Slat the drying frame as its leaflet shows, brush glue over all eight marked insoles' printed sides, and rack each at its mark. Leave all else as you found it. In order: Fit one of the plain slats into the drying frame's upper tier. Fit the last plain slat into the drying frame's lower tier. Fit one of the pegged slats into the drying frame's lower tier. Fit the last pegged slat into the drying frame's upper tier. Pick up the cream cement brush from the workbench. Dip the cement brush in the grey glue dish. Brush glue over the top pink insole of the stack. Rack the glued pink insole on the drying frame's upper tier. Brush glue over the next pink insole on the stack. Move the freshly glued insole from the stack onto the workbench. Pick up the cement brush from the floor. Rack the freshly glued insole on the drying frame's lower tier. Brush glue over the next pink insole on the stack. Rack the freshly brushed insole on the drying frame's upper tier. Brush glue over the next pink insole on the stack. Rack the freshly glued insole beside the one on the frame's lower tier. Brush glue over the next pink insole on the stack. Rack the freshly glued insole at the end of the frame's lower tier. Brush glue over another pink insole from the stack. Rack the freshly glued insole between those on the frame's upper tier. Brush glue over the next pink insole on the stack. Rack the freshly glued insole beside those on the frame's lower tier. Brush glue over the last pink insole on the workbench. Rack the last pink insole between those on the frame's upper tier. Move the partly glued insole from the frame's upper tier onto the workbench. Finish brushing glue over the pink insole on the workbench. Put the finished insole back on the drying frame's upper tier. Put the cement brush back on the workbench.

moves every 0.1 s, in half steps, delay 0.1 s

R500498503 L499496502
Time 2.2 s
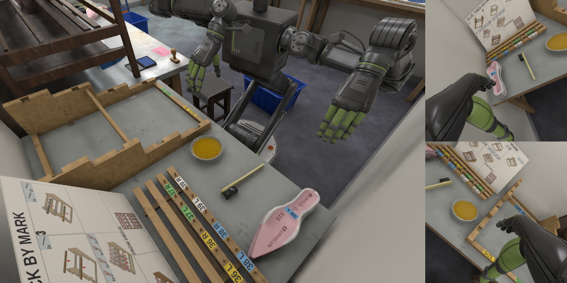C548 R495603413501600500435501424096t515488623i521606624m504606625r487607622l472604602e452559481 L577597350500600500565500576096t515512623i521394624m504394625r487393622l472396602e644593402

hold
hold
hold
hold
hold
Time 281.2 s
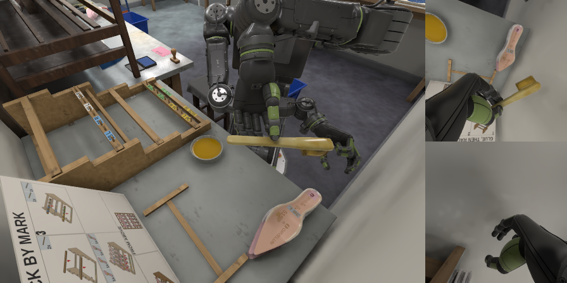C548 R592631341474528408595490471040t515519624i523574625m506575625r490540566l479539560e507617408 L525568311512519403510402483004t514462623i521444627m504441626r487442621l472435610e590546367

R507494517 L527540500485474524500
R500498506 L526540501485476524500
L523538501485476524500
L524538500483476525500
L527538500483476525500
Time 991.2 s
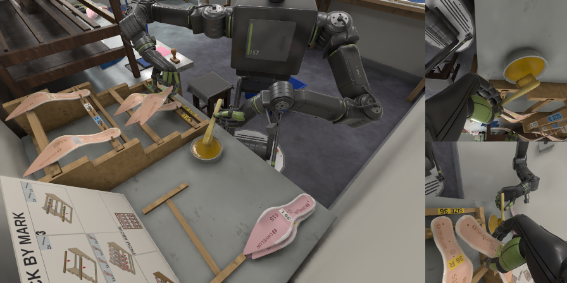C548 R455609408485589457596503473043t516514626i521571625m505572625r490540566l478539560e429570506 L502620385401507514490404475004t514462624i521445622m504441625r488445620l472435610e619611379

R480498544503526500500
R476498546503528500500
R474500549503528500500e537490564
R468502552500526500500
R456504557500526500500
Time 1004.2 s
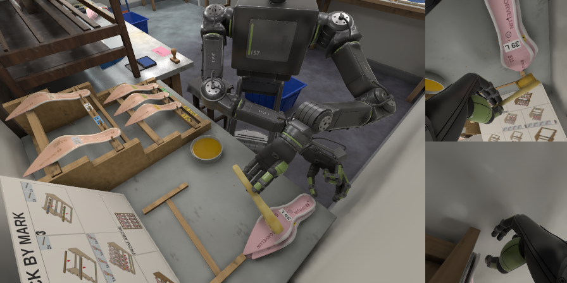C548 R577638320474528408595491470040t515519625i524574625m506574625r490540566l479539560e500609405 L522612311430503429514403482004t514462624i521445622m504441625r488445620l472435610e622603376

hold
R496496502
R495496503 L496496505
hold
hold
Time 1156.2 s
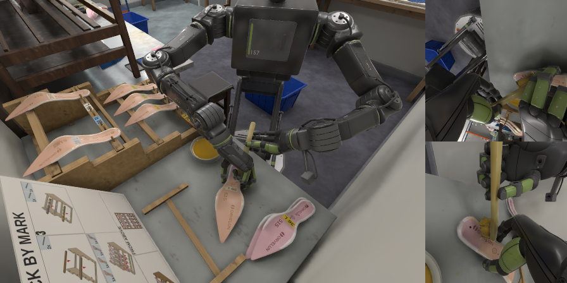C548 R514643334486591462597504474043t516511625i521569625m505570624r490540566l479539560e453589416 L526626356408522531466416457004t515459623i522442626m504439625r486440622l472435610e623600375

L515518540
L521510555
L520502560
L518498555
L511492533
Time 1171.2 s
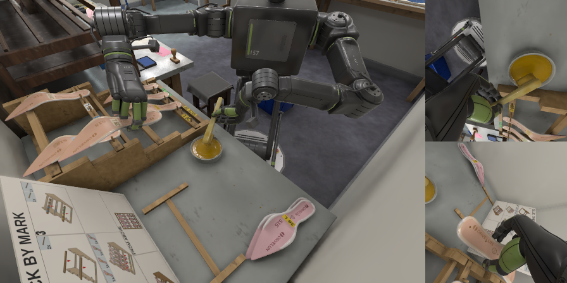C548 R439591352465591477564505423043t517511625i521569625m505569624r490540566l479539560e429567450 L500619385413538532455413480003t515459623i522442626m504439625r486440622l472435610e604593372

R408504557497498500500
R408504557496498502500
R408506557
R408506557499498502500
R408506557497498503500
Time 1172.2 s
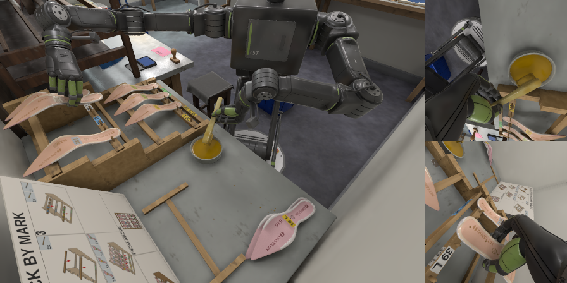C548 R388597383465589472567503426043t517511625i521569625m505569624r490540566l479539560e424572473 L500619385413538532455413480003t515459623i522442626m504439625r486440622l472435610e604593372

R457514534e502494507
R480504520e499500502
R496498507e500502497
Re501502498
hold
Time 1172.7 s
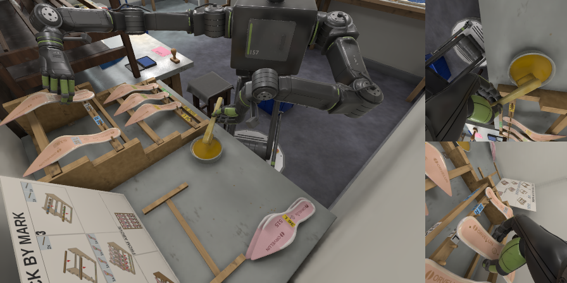C548 R382599387465589472567503426043t517511625i521569625m505569624r490540566l479539560e424572474 L500619385413538532455413480003t515459623i522442626m504439625r486440622l472435610e604593372

hold
hold
L504496501
R504496501
hold
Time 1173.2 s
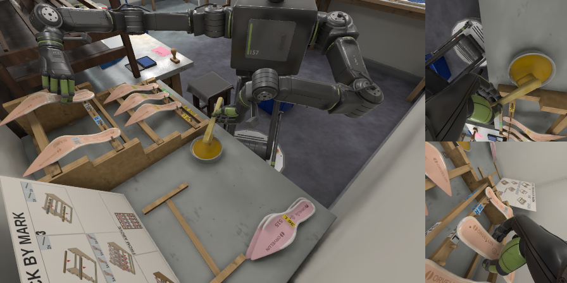C548 R382599387465589472567503426043t517511625i521569625m505569624r490540566l479539560e424572474 L500619385413538532455413480003t515459623i522442626m504439625r486440622l472435610e605593372

hold
hold
hold
hold
hold
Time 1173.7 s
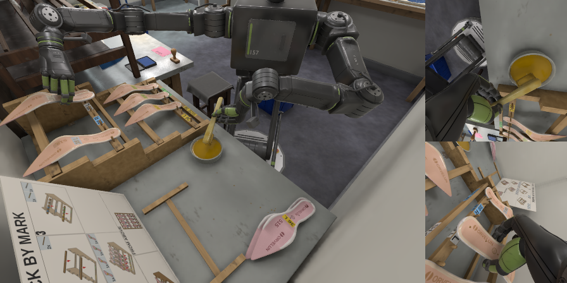C548 R382599387465589472567503426043t517511625i521569625m505569624r490540566l479539560e424572474 L500619385413538532455413480003t515459623i522442626m504439625r486440622l472435610e605593372

hold
hold
hold
hold
hold
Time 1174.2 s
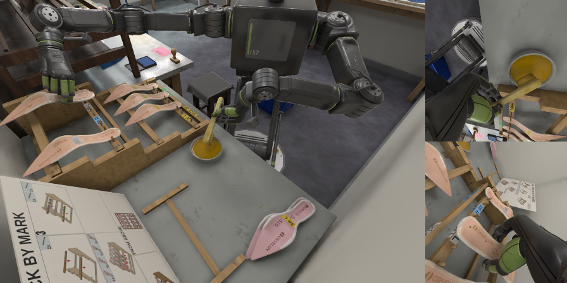C548 R382599387465589472567503425043t517511625i521569625m505569624r490540566l479539560e424572474 L500619385413538532455413480003t515459623i522442626m504439625r486440622l472435610e605593372

R503512503503498500500
R502528504506498500500
R502536501504498501500
R502532501
R503524503
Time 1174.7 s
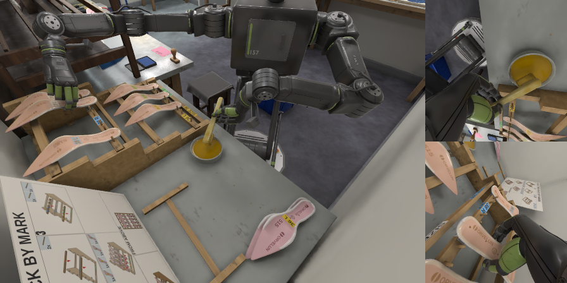C548 R382607388465590474568505427043t517511625i521569625m505569624r490540566l479539560e424574474 L500619385413538532455413480003t515459623i522442626m504439625r486440622l472435610e605593372

R503516503
hold
R504498501500500500500
hold
hold
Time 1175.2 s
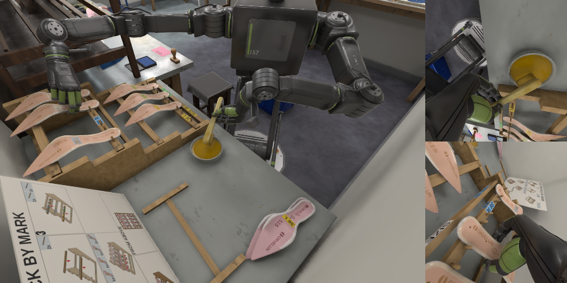C548 R382609388465590474568505427043t517511625i521569625m505569624r490540566l479539560e424574474 L501619385413538532455413480003t515459623i522442626m504439625r486440622l472435610e605593372

R502498501
Rt498498500i500510500m500509500
Rt498497500i499510501m501508500
Rt498495500i498511500m501507499
Rt499497500i499511500m501509500
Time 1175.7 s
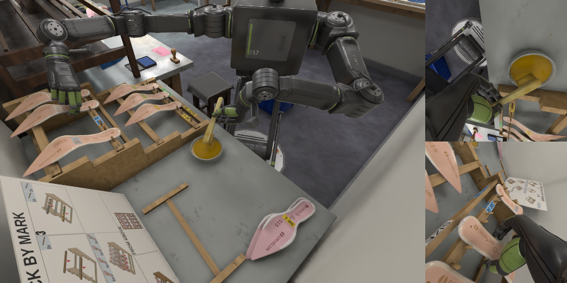C548 R382609388465590474568505427054t515509625i520579625m506577624r490540566l479539560e424574474 L500619385413538532455413480003t515459623i522442626m504439625r486440622l472435610e605593372

Rt500501500i501507500m499509501
Ri502504500m498506501
Rt500503500i501500500m498502501
hold
Ri500499500
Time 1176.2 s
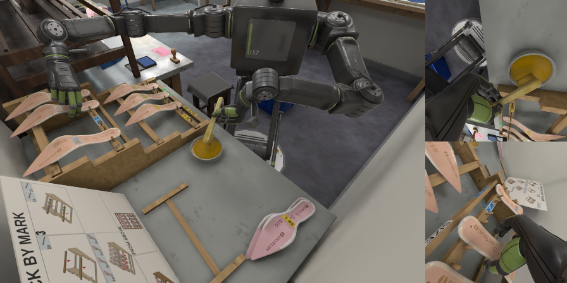C548 R382609388465590474568505427060t515510625i521585625m504585625r490540566l479539560e424574474 L500619385413538532455413480003t515459623i522442626m504439625r486440622l472435610e605593372

Rm500499500
hold
hold
hold
hold
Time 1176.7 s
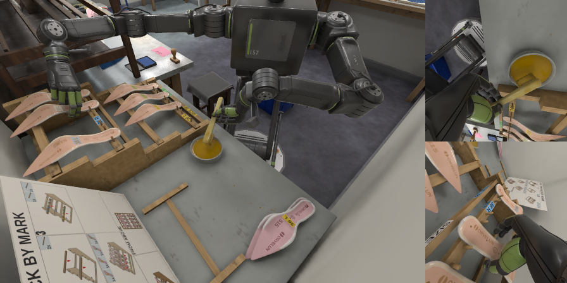C548 R382609388465590474568505427059t515510625i521584625m504584625r490540566l479539560e424574474 L500619385413538532455413480003t515459623i522442626m504439625r486440622l472435610e605593372

hold
hold
hold
hold
hold
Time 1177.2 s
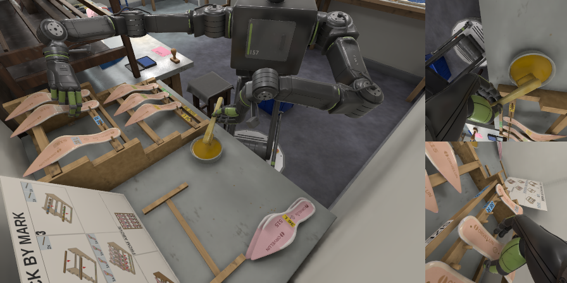C548 R382609388465590474568505427059t515510625i521584625m504584625r490540566l479539560e424574474 L500619385413538532455413480003t515459623i522442626m504439625r486440622l472435610e605593372

hold
hold
hold
hold
hold
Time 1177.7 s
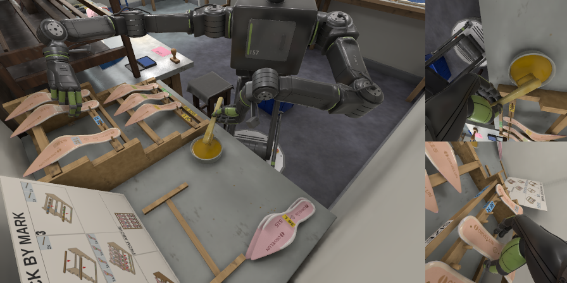C548 R382609388465590474568505427059t515510625i521584625m504584625r490540566l479539560e424574474 L500619385413538532455413480003t515459623i522442626m504439625r486440622l472435610e605593372

hold
hold
hold
hold
hold
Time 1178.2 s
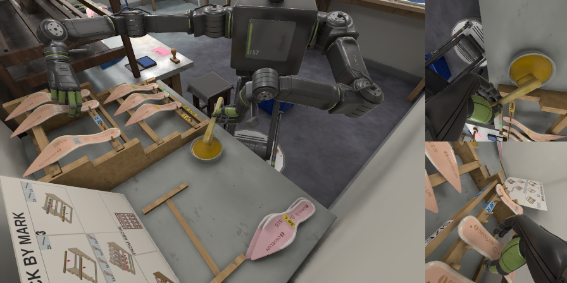C548 R382609388465590474568505427059t515510625i521584625m504584625r490540566l479539560e424574474 L500619385413538532455413480003t515459623i522442626m504439625r486440622l472435610e605593372

hold
hold
hold
hold
hold
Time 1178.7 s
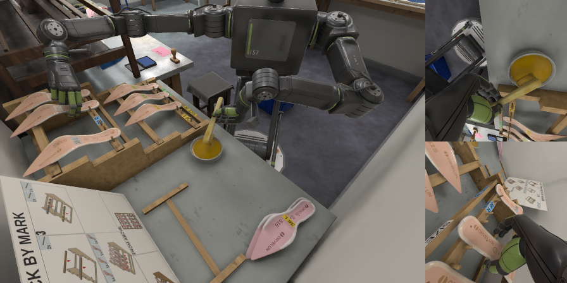C548 R382609388465590474568505427059t515510625i521584625m504584625r490540566l479539560e424574474 L500619385413538532455413480003t515459623i522442626m504439625r486440622l472435610e605593372

hold
hold
hold
R503470503t500504499i503495500m502494500 L508494485497494500500
R509444502t500502499i503499500m502499500 L513488466496486499500
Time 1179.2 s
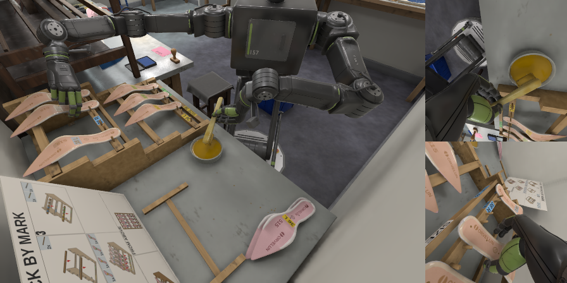C548 R382607388465590474568505427057t515511625i521583625m505583625r490540566l479539560e424574474 L501618384413538531455413480003t515459623i522442626m504439625r486440622l472435610e605592372

R538438502t501513499i502494500m502494500r500500498l500500498 L519482448494478498500
R571448501t500504500i501495500m501495500r500501500l501500500 L524480433494470498500
R594468502t500504500i500495500m500495500r500500501 L526478425494466498500
R605488501t499499500i500499500m500499500r500500501l500500501 L525478423493464496500
R611498501t500512498i499494499m500495499r500500499l500500499 L525480423493464496500
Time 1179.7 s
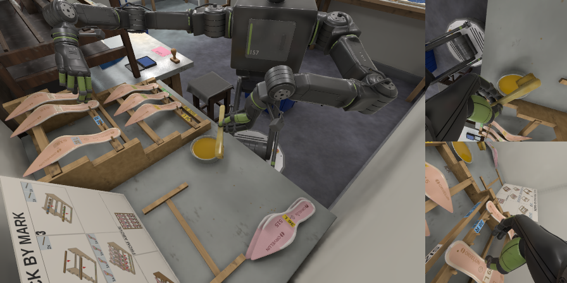C548 R400597388464590474567506426043t515518624i524577625m506576625r490540566l479539560e424573482 L506613364409541503459413473003t515459623i522442626m504439625r486440622l472435610e611587371

R611500501500498497500t500501500i500497500m500498500r500500499l499500500 L525484423493466496500
R612500499t501508499i500495499m500495499r500500499l500500499 L523486422493466496500
R612500499t500495501i500501501m500501501r500500501l500500501 L522490423494466498500
R610504498501500496500 L523494425494466498500
R610508495502502494500 L525496423493464496500
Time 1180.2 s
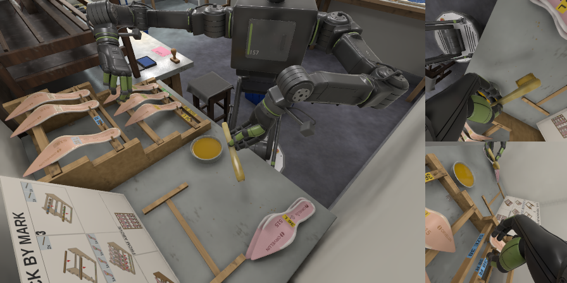C548 R430598387465590474568505426037t515522624i523574626m506574625r490540566l478539560e424573487 L513611341414543472467412466003t515459623i522442626m504439625r486440622l472435610e614582370

R610512493502504491500 L523500422493464496500
R607516490502506489500e498494475 L522506423493466496500e496494499
R606520489502506486500t500499500 L522508423493466496500e486486498
R604520487503506484500 L522508423493466496500
R605526486505506486500 L519508426493466496500
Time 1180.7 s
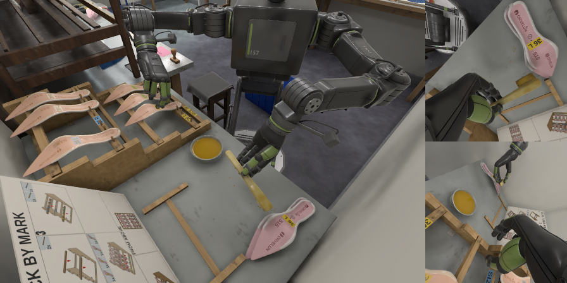C548 R459603384473594478564500423040t515520624i523575626m506575625r490540566l478539560e424572478 L519613318430543443476411462003t515459623i522442626m504439625r486440622l472435610e611579370

R604524484502506489500 L517508432494468498500
R604524484498500490500 L515506449496476499500
R605526483494494495500 L512502468497486497500
R606526481492490501500e513504421 L506500487498494499500
R605526480488484505500
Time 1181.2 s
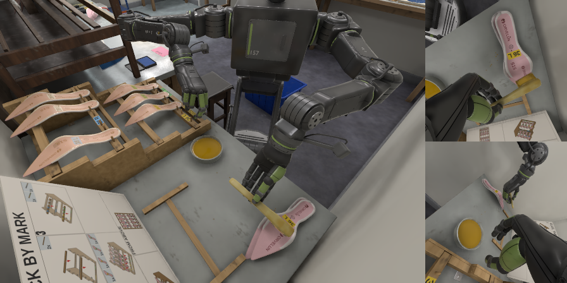C548 R488611379479595475565494424040t515519624i523575626m506575625r490540566l478539560e426574459 L522614305442542430481410461003t515459623i522442626m504439625r486440622l472435610e606578370

R603524479484480510500
R603526479485480511500
R605526477484478512500
R605528477482478511500
R602528477482478511500e557524414
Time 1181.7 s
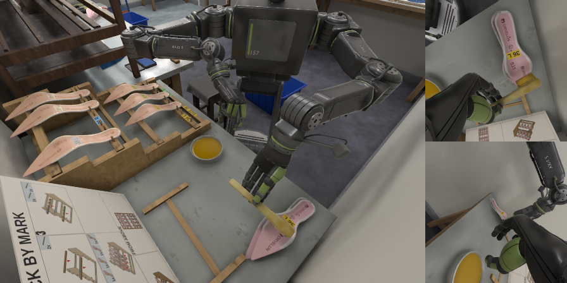C548 R516618372477587457579491439040t515519624i523575626m506575625r490540566l478539560e437580434 L523614305443542430481410461003t515459623i522442626m504439625r486440622l472435610e606578370

R600526476482478511500
R599526469481480513500
R595526461478482513500
R589524447474486515500
R579520437471488515500e574522448
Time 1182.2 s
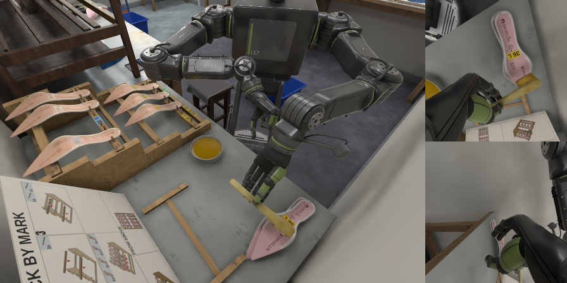C548 R542625361476574438589491456040t515519624i523575626m506575625r490540566l478539560e457588413 L523614305443542430481410461003t515459623i522442626m504439625r486440622l472435610e606578370

R572520427468490515500
R563518422467494514500
R560518417465494512500
R558516415464494514500e574528477
R558518415466494515500e578526481
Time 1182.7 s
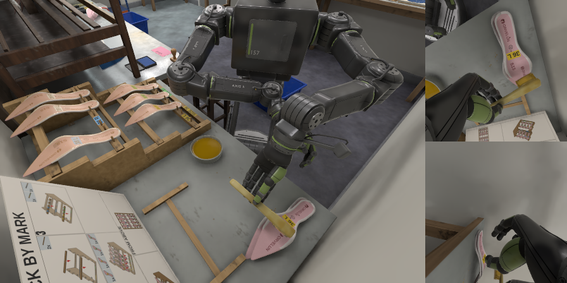C548 R561630338473548417593492465040t515519624i523574626m506575625r490540566l478539560e478595404 L523614305443542430481410461003t515459623i522442626m504439625r486440622l472435610e606578370

R558520415467494514500e581530486
R551522417468494512500e581544496
R540528424472496510500e575566512
R519534445483498507500e555564519
R498538466
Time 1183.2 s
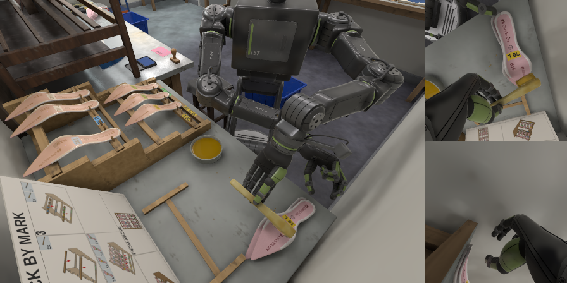C548 R574636318473523407595494470040t515519624i523574626m506575625r490540566l478539560e499607404 L523614305442542430481410461003t515459623i522442626m504439625r486440622l472435610e606578370

R490524484
hold
R497498500
hold
hold
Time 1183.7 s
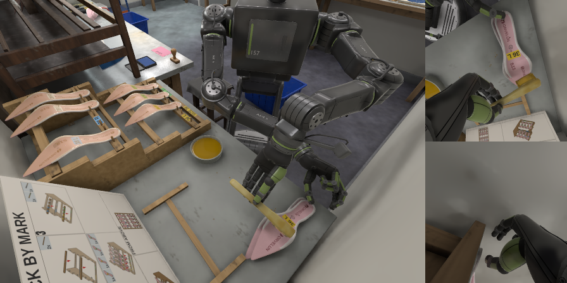C548 R573640315473523406595494471040t515519624i523574626m506575625r490540566l478539560e500609405 L523614305442542430481410461003t515459623i522442626m504439625r486440622l472435610e606578370

hold
R496498502
R493498502 L497498503
hold
hold
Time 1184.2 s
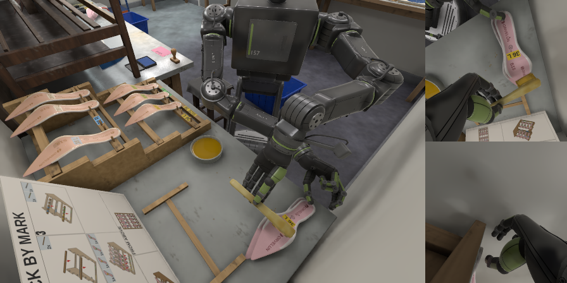C548 R573640315473523407595494471040t515519624i523574626m506575625r490540566l478539560e500610405 L523614305442542430481410461003t515459623i522442626m504439625r486440622l472435610e606578370

R499496502
hold
hold
hold
hold
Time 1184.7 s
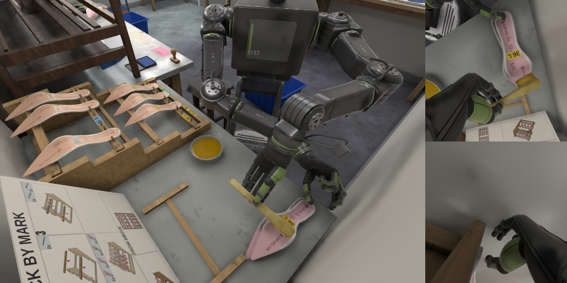C548 R573640315473523407595494471040t515519624i523574626m506575625r490540566l478539560e500609405 L523614305442542430481410461003t515459623i522442626m504439625r486440622l472435610e606578370

hold
hold
hold
R499506504
R498514506
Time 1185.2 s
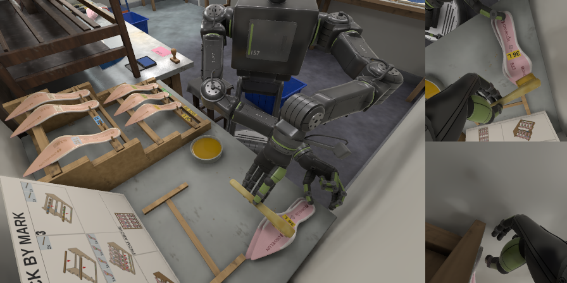C548 R573640315473523406595494471040t515519624i523574626m506575625r490540566l478539560e500610405 L523614305442542430481410461003t515459623i522442626m504439625r486440622l472435610e606578370

R497518503
R497518503
R499510502
hold
hold
